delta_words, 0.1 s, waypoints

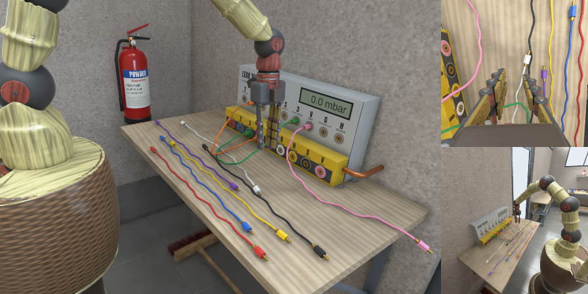R 152 373 823, 6 99 -10, -86 0 -51, 30. Base. Camera 527, 2 43 90, 100 -4 0

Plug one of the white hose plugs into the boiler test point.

R left 5 down 3 near 11 tipnear 1 cw 6
